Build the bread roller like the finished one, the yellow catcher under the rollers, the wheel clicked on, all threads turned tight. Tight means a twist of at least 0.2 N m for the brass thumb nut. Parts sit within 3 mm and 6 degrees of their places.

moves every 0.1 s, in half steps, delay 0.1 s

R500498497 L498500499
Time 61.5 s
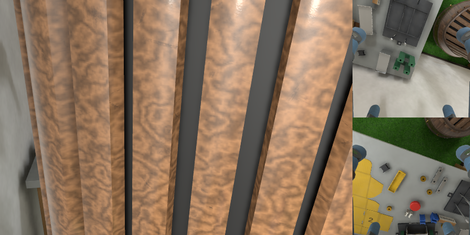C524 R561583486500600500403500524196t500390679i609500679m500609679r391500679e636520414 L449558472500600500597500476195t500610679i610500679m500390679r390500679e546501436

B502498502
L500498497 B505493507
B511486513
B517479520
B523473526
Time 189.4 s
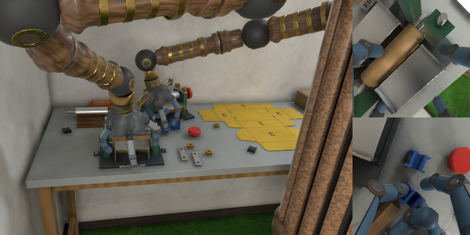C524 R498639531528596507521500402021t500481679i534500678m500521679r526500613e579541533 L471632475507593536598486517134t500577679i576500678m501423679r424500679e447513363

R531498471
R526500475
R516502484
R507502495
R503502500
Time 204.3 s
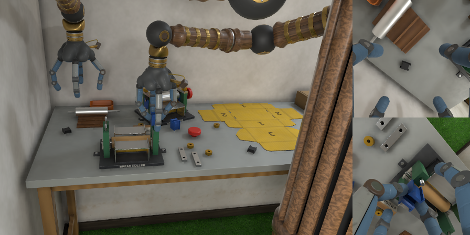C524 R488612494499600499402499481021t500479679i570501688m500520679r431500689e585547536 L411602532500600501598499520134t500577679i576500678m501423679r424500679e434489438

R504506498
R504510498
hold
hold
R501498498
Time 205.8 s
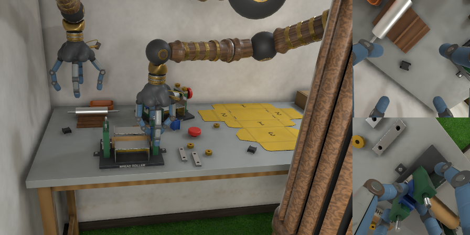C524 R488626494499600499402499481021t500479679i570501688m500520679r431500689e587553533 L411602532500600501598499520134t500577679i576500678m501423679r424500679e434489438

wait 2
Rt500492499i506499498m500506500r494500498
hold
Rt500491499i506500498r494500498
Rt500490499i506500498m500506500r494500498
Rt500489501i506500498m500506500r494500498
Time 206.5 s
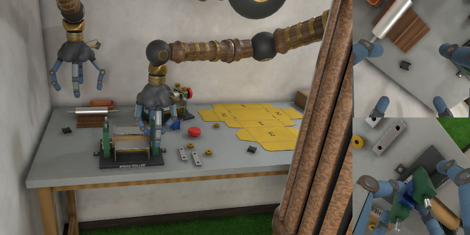C524 R488626494499600499402499481035t500471677i576500686m500525678r425500686e587553533 L411602532500600501598499520134t500577679i576500678m501423679r424500679e434489438

Rt500493501i506500497m500506499r494500497
Rt500497502m500508501r495500498
Rt500500501i501500498m500508501r498500498
Ri498500499r502500499
Ri496500499r503500499
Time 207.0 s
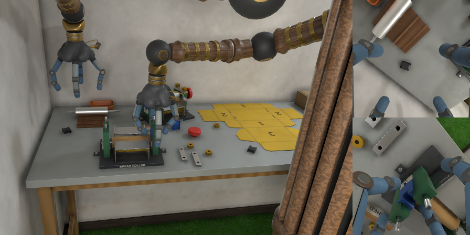C524 R488626494499600499402499481054t500462679i581500683m500536679r419500683e587553533 L411602532500600501598499520134t500577679i576500678m501423679r424500679e434489438

Ri496500499r504500499
Ri496500499r504500499
R503494500i496500499r504500499
R503480500i496500499r504500499
R501462498i496500498r504500498
R503442497i496500498r504500498e488472508
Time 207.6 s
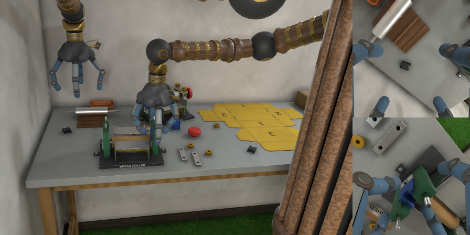C524 R488624494499600499402499481056t500462679i573500681m500537679r427500681e586551534 L411602532500600501598499520134t500577679i576500678m501423679r424500679e434489438

R504428498i496500498r504500498e485464511
R503436500i496500499r504500499
R503456500
R503478500
R501492498
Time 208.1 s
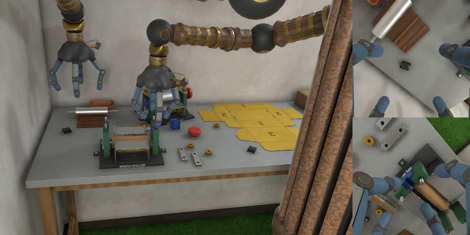C524 R488609494499600499402499481056t500462679i568500679m500537679r432500679e585545537 L411602532500600501598499520134t500577679i576500678m501423679r424500679e434489438

hold
hold
R508484506502498501500t500503500i497500500m500497500r503500500
R512472520504494501500t500505500i492500500m500495500r509500500
R521470546506490502500t500505500i488500500m500495500r512500500
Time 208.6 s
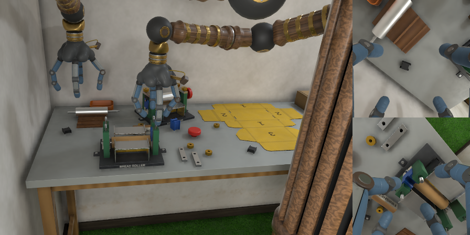C524 R489607496498600500402498480053t500464679i566500679m500536679r434500679e586544538 L411602532500600501598499520134t500577679i576500678m501423679r424500679e434489438

R532480568509484505500t500504500i488500500m500495500r512500500
R540504587512482505500i488500500m500497500r513500500e553490546
R542530594513480506500i487500500r513500500e560500544
R543546595513478506500i487500500r513500500e563508539
R542552594515480504500i487500500r513500500e560508534
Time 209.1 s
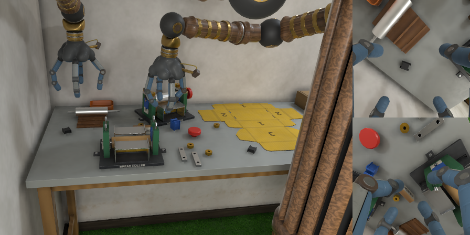C524 R497608518493599509407497464042t500469679i547500679m500531679r453500679e602543550 L411602532500600501598500520134t500577679i576500678m501423679r424500679e434489438

R540552593515480504500i487500499r514500499
R540556587513480503500t500503499i496500498m500496498r504500498
R534562572512486502500t500510496i489500495m500486494r512500494
R525564552509490502500t500499500i496500500m500501500r503500500
R516554528506494502500t500496501i499500502r501500502
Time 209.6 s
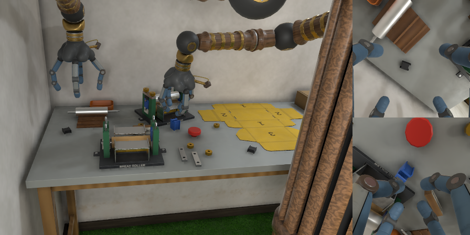C524 R507625541488597519414499448029t500475677i532500676m500523676r470500676e616548556 L411602532500600501598500520134t500577679i576500678m501423679r424500679e434489438

R507536514504496501500i501500503r499500503
R503516505t500503499i497500498m500496498r503500498e496500499
Rt500511496i487500494m500486494r513500494
R504498498t500499501i499500501m500502501r500500501
Ri503500503r496500503
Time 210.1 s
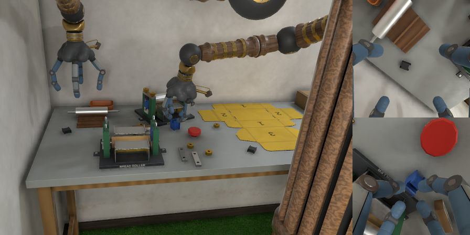C524 R508632544487597521416500446026t500476676i525500675m500522675r476500675e617549556 L411602532500600501598499520134t500577679i576500678m501423679r424500679e434489438

hold
R504504498500502500500
R504512498i501500500
R504520498
R504524498
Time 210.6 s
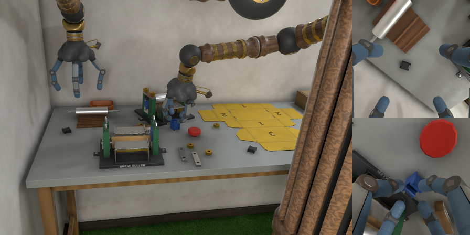C524 R508634544487597521415500447042t500469679i530500679m500531679r470500679e618551555 L411602532500600501598500520134t500577679i576500678m501423679r424500679e434489438

R504526498
R501524498
R501514498
hold
hold
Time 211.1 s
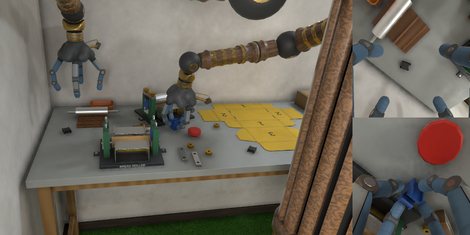C524 R508640544487597521415500447042t500469679i531500679m500531679r470500679e617553554 L411602532500600501598499520134t500577679i576500678m501423679r424500679e434489438

hold
Rt500505500i495500500m500495500r505500500
hold
Rt500506500i495500500m500495500r506500500
Rt500506500i495500500m500495500r506500500
Rt500505500i495500500m500495500r506500500
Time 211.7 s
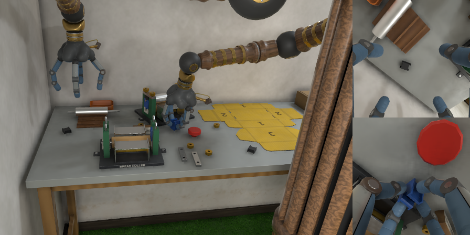C524 R508640544487597521415500447030t500476679i525500679m500525679r476500679e618553554 L411602532500600501598499520134t500577679i576500678m501423679r424500679e434489438

Rt500506500i495500500m500495500r506500500
Rt500501500i494500500m500499500r506500500
R503496500i497500499r501500499
R500482497500502500500t500511494i487500492m500485492r515500491
R493460489t500520488i474500483m500472483r528500482
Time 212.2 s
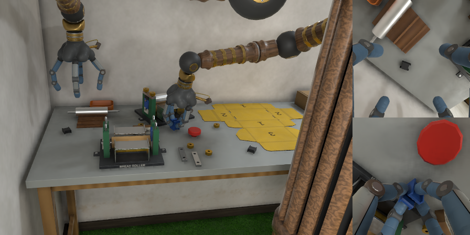C524 R508638544487597521415500447024t500479679i521500679m500523679r480500679e617553554 L411602532500600501598499520134t500577679i576500678m501423679r424500679e434489438

R478436474500504500500t500526484i465500476m500464476r536500475e467472499
R459422458500508500500e447464492
R440424440500510500500t500524485r534499477e423466478
R426430429500512500500t500522487i470500480m499468480r531499480e406468464
R421434422500514500500t500523486i468500478m499466478r532499478e400468451
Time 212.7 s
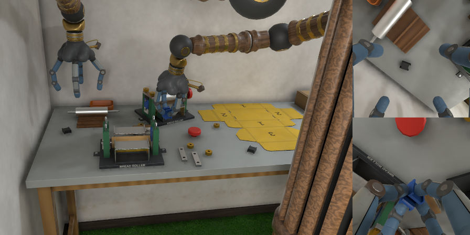C524 R495620531489597522411500454021t500481678i520500678m501522678r481501678e601544550 L411602532500600501598500520134t500577679i576500678m501423679r424500679e434489438

R421436422500514500500t500524485i467500477m499465477r534499477e401466444
R420442421500514500500e399464434
R418448420502514501500e401466426
R417456416500514503500e404468415
R414460416500514503500t500522487i469500480m499468480r531499480e406466404
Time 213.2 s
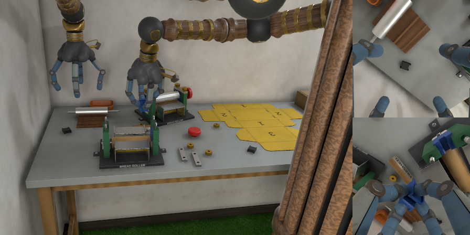C524 R472605509492597523406501467021t500481678i520500678m501522678r481500678e575535531 L411602532500600501598500520134t500577679i576500678m501423679r424500679e434489438

R414462416502514501500t500523486i468500478m499466478r532499478e407462390
R417468416502514501500t500524485i467500477m499465477r534499477e413462379
R424490422500512503500e428474376
R434512435500510503500e442480375
R461528460502506504500e461496406
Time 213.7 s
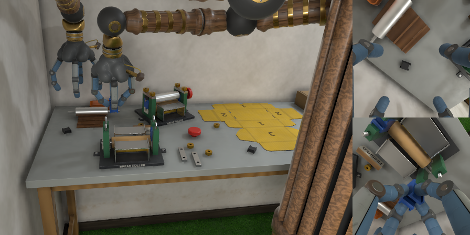C524 R449601488496597523402501479021t500481678i520500678m501522678r481500678e553526499 L411602532500600501598499520134t500577679i576500678m501423679r424500679e434489438

R481530482502504504500
R497520497
hold
hold
hold
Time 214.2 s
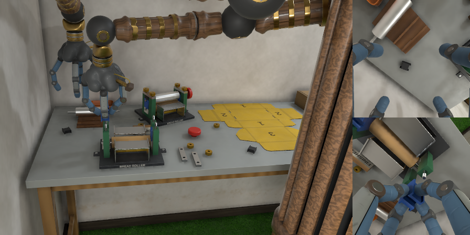C524 R447605486495597524402500481021t500481678i520500678m501522678r481500678e552527493 L411602532500600501598500520134t500577679i576500678m501423679r424500679e434489439

Ri490500493m498465476r510500493 L503496497
Ri506500500r494500500
Ri510500503r490500503
Ri514500505r486500505
Ri514500505m500465476r486500505
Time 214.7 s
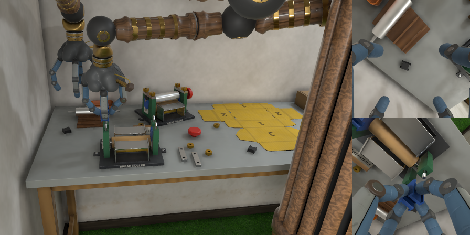C524 R446606485495597524402500481021t500481678i529500681m500522678r472500681e552527493 L411602532500600501598499520134t500577679i576500678m501423679r424500679e434489439

Ri515500504r485500504
Ri515500504r485500504
Ri515500503r485500503
Ri515500502r485500502
Ri516500502r484500502
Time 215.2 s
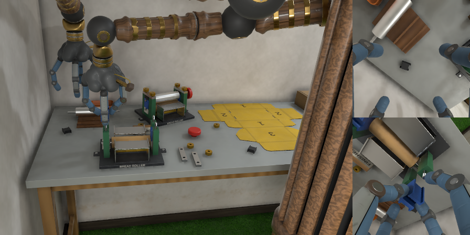C524 R446606485495597524402500481021t500481678i551500686m500522678r449500686e552527493 L411602532500600501598499520134t500577679i576500678m501423679r424500679e434489439

Ri516500501r484500501
Ri516500500r484500500
R504500498
R506508499496498499500
R508518499490496500500
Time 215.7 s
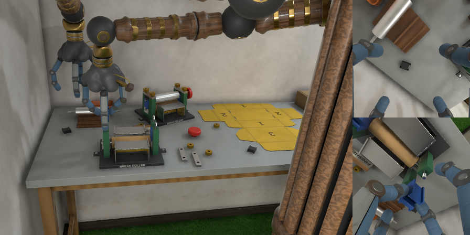C524 R446607485495597523402500480021t500481679i571500687m500521678r429500687e552528493 L411602532500600501598499520134t500577679i576500678m501423679r424500679e434489439

R507522501493498499500
R506518499
R504512498
R504508498
R504504498
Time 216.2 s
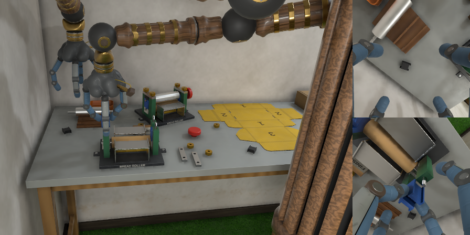C524 R447612485496598520402500479021t500481678i572500687m500522678r429500687e552530492 L411602532500600501598499520134t500577679i576500678m501423679r424500679e434489439

R506504499
R506506499
R506508499
R504506498
hold
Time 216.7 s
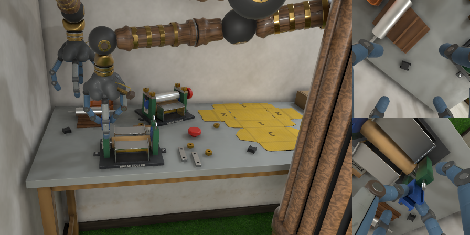C524 R447614485496598520402500479021t500481678i572500687m500522678r429500687e552531492 L411602532500600501598500520134t500577679i576500678m501423679r424500679e434489439

hold
R506496499
R506500499
R506514499
R506530499
R504540498
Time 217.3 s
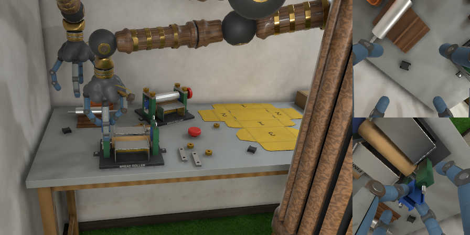C524 R447618486496598520402500479021t500481678i572500687m500522678r429500687e552533490 L411602532500600501598500520134t500577679i576500678m501423679r424500679e434489439

R505542497499498502500
R507534498
R506520499
R504506498
hold
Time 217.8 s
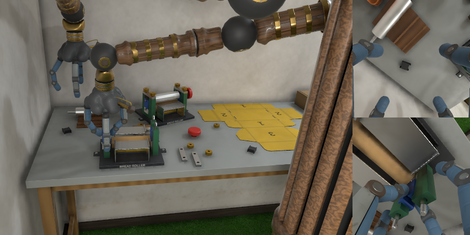C524 R447626485496598519402500478021t500481678i572500687m500522678r429500687e552536486 L411602532500600501598499520134t500577679i576500678m501423679r424500679e434489439

hold
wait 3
R507496498
hold
hold
Rt500505495i506500498m500489493r494500498
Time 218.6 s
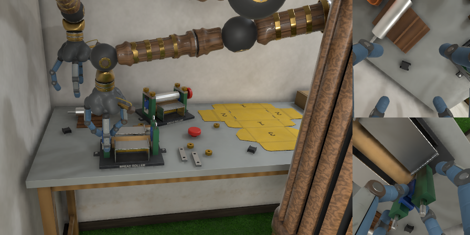C524 R447626485495598519402500478021t500481678i572500687m500522678r429500687e553536487 L411602532500600501598499520134t500577679i576500678m501423679r424500679e434489439

R507496498t500492499m500506500
Rt500492499i506500498r494500498
Rt500492498i506500497m500506499r494500497
Rt500489500i504500498m500506500
Rt500489502i501500498m500507500r498500498
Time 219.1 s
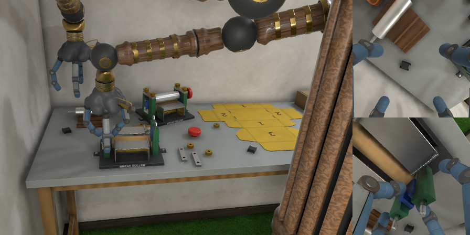C524 R447626485495598519402500478036t500472676i579500684m500527677r421500684e553536487 L411602532500600501598499520134t500577679i576500678m501423679r424500679e434489439

Rt500493503i497500499m500509502r502500499
Ri496500499r504500499
Ri496500499r504500499
Ri496500499r504500499
Ri496500499r504500499
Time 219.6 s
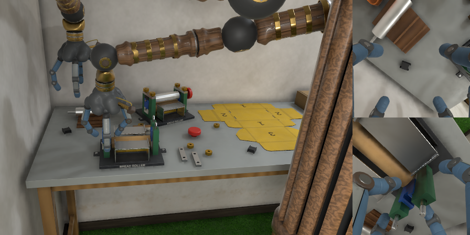C524 R447626485495598519402500478054t500463679i574500682m500537679r425500682e553536487 L411602532500600501598499520134t500577679i576500678m501423679r424500679e434489439

Ri496500499r504500499
R506494499i496500499r504500499
R506478499i496500498r504500498
R506460499i496500498r504500498
R506436499
R504424498e491462514
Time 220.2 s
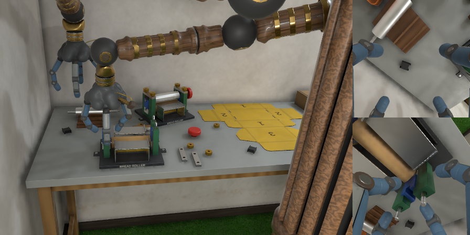C524 R447618485495598519402499478055t500463679i568500679m500537679r432500679e553534492 L411602532500600501598499520134t500577679i576500678m501423679r424500679e434489439

R506434499
R504452498
R504476498
hold
hold
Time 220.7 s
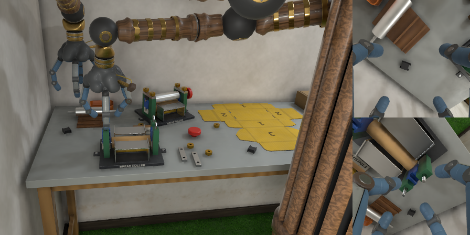C524 R447608485495598519402499478055t500463679i567500679m500537679r433500679e553529495 L411602532500600501598499520134t500577679i576500678m501423679r424500679e434489438

hold
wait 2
R516480500501496498500t500505500i494500500m500495500r506500500 Lt500495500i494500500m499505500r506500500
R529466503500488497500i489500500r511500500 L503498500t500489500i488500500m499511500r511500500
R549464507498476496500t500505500i488500500m500495500r512500500 L504506511500508500500t500488500i488500500m500512500r512500500
R572472510498468493500i488500500r512500500 L505514522502518501500t500488500i488500500m500512500r512500500
